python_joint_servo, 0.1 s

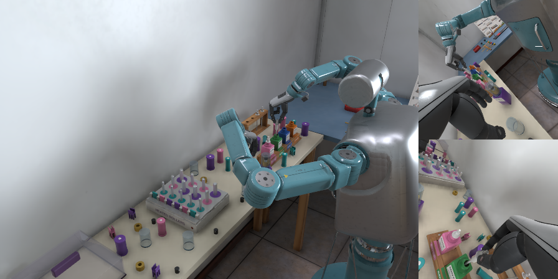R joints 124 42 -95 117 78 -66 54, 521 -96 986, 1 1 -100, 89 46 1, 1, tips 15 35 124, 16 56 126, 6 45 63. L joints 107 66 -73 105 124 -83 -46, 458 250 998, 0 0 -100, 0 100 0, 52, tips 15 -14 125, 21 -81 126, 4 -80 126. Torso joints 189. Base. Camera -172 1290 1784, 53 -68 -50, -80 -60 -2
right.servo_j([2.167, 0.734, -1.662, 2.049, 1.361, -1.149, 0.941])
right.gripper.move(0.001)
right.move_thumb(0.015, 0.035, 0.124)
right.move_index(0.016, 0.056, 0.126)
right.move_middle(0.006, 0.045, 0.063)
left.servo_j([1.864, 1.144, -1.279, 1.829, 2.163, -1.452, -0.809])
left.gripper.move(0.052)
left.move_thumb(0.015, -0.014, 0.125)
left.move_index(0.021, -0.081, 0.126)
left.move_middle(0.004, -0.080, 0.126)
torso.move(0.189)
base.move(0.000, 0.000, 0.000)

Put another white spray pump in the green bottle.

right.servo_j([2.128, 0.737, -1.705, 2.072, 1.289, -1.110, 0.978])
right.gripper.move(0.000)
right.move_thumb(0.017, 0.049, 0.119)
right.move_index(0.019, 0.042, 0.121)
left.servo_j([1.857, 1.145, -1.282, 1.829, 2.160, -1.447, -0.814])
left.move_thumb(0.015, -0.013, 0.125)
torso.move(0.192)
